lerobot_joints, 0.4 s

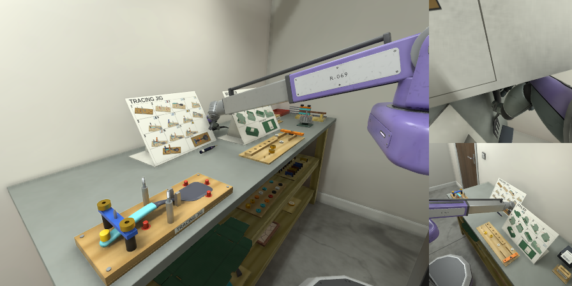R joints 21 74 305 -59 -37 14, 835 -428 38, -16 -72 -67, 97 -24 2, 18, tips 15 31 122, 23 65 123, 7 62 122, -8 28 65, -17 31 57. Torso joints 704. Base. Camera 282 664 358, 43 -84 -32, -89 -46 -1
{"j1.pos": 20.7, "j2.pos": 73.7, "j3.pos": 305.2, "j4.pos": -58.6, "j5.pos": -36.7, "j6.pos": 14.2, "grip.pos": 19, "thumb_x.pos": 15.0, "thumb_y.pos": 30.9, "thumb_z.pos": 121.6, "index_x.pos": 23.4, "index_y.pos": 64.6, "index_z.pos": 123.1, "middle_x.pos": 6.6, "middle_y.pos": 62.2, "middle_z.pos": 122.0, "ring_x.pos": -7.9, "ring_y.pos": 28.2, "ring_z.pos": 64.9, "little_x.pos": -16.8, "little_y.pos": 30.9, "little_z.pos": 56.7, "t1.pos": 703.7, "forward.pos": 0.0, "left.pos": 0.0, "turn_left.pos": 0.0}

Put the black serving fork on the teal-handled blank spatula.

{"j1.pos": 19.8, "j2.pos": 74.3, "j3.pos": 302.3, "j4.pos": -66.8, "j5.pos": -43.6, "j6.pos": 17.9, "grip.pos": 3, "thumb_x.pos": 17.1, "thumb_y.pos": 46.9, "thumb_z.pos": 116.0, "index_x.pos": 22.9, "index_y.pos": 55.7, "index_z.pos": 121.2, "middle_x.pos": 6.3, "middle_y.pos": 56.9, "middle_z.pos": 119.9, "ring_x.pos": -8.1, "ring_y.pos": 28.3, "ring_z.pos": 63.2, "little_x.pos": -16.2, "little_y.pos": 31.0, "little_z.pos": 57.5, "t1.pos": 703.7, "forward.pos": 0.1, "left.pos": 0.0, "turn_left.pos": 0.0}
